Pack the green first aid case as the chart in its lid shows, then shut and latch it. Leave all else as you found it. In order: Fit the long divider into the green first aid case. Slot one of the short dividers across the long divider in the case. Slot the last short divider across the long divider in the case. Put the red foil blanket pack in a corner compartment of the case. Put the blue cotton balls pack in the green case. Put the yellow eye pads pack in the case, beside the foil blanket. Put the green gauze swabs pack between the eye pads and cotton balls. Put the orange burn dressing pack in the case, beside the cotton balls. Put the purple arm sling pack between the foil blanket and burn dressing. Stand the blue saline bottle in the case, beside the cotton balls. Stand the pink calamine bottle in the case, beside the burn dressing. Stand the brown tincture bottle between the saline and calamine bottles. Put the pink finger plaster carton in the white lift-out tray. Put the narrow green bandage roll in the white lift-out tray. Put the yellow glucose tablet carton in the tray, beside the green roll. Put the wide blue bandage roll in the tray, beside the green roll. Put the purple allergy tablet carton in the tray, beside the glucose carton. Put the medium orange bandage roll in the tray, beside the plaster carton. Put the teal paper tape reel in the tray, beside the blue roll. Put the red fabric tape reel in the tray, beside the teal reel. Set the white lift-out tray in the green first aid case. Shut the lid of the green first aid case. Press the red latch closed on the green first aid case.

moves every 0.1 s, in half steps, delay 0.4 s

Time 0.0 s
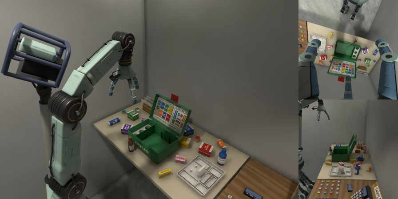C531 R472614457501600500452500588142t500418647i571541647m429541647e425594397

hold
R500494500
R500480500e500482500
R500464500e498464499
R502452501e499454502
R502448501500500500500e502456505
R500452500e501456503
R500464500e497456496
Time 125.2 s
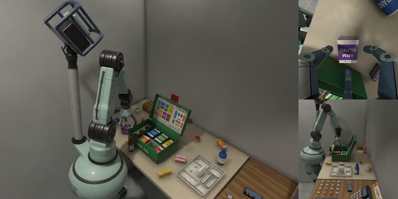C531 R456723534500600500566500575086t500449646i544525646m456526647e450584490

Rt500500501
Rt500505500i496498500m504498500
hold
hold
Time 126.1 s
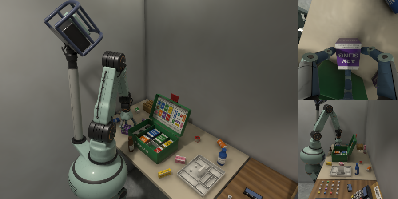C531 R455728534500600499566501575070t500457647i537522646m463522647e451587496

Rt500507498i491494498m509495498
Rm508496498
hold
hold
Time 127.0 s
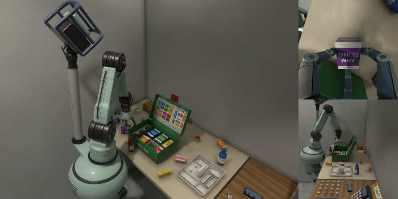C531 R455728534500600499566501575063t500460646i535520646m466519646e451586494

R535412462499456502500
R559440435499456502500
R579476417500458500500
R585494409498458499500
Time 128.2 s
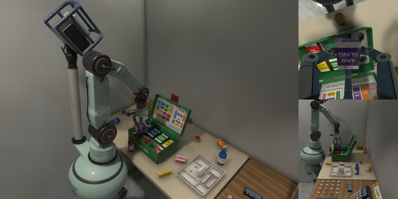C531 R489699498499600501496499600063t500460646i535520646m467519646e439576460

hold
hold
R500502500498500499500
hold
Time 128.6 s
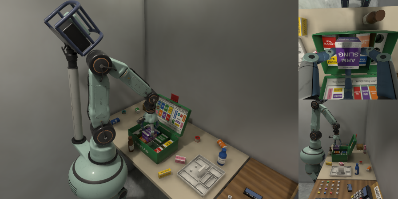C531 R500698486499600500479499598063t500460646i535520646m467519646e441576462

R500500500
hold
hold
R500524503497500500500
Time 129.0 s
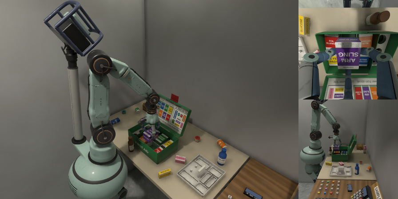C531 R500698485500600499479501598063t500460646i535520646m467519646e442576462

R501550506
R499564504499500502500
R498570499
R498572499
R498572499i493493498
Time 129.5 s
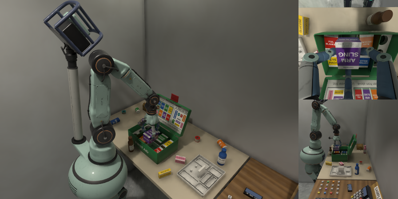C531 R500704486500600498479502598063t500460646i535520646m467519646e447577465

R498562499
R498548499
R498526499
hold
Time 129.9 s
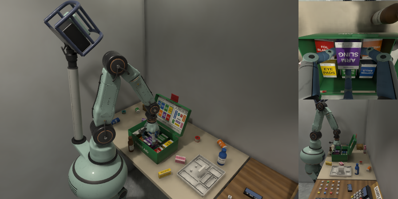C531 R500718486499600498478502598063t500460646i535520646m467519646e457580470

R500502500
hold
R500500500t500505499i495495499m503497500
Rt500502500i498499500m501499500
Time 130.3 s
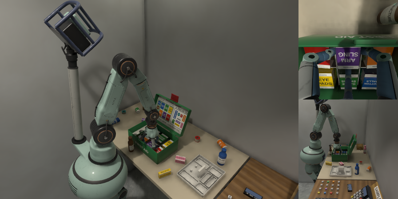C531 R500727486499600498478502598063t500460646i535519646m467519646e468584475

Rt500499500i501501500m499501500
Rt500497500i503502500m497502500
hold
hold
hold
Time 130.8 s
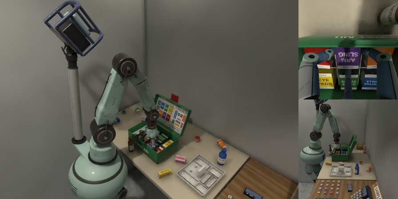C531 R500727486499600498478502598064t500459646i535520646m466519646e468584475

hold
hold
R501478498m499501500
R507454498t500506500i495497500m505497500
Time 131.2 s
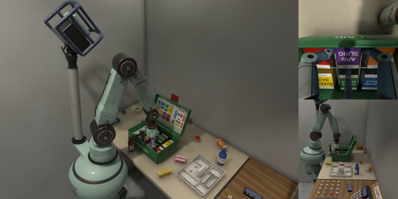C531 R500727486499600498478502598070t500457646i538521646m464521646e468584475

R531440494500502500500t500512500i490494500m510494500
R558436488500504500500t500512500i490494500m510494500
R583436482500506500500t500504500i496498500m502499500
R596440479500506500500t500504499i495497499m505497499
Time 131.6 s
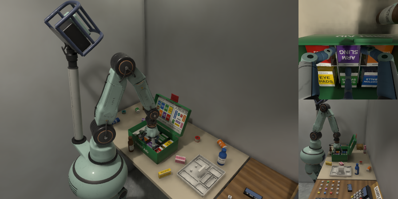C531 R500722486499600498478502598069t500458646i537521646m464521646e463582472

R603444477500508500500t500503500i496498500m503498500
R604454475498508499500t500503499i496498499m504498499
R610464475500508497500t500506499i493496498m507496498
R612472474501508498500t500501500i499500500m501500500
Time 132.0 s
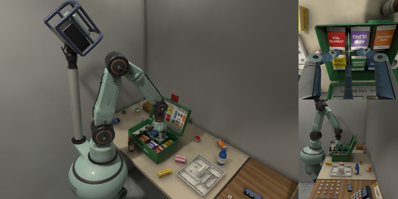C531 R517707482499600499482501598050t500468646i529516646m472516646e461580468

R612482474500508500500t500503499i496498499m504498499
R615490474498508499500t500498501i502502502m497502502
R618494474500508497500i502501501
R615496474501508498500
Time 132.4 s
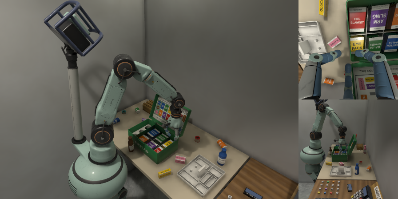C531 R538699477499600499488501599038t500473645i523513645m477513645e468583468

R614498473501506498500
R618498474500506497500
R618496474500508497500
R615496474501508496500
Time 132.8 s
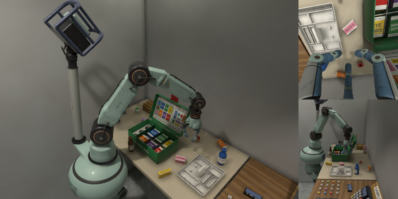C531 R567697470498600499495501600041t500472646i524514646m475514647e490595466

R608496476501508496500
R596498479501506498500
R567510487501504498500
R540522491
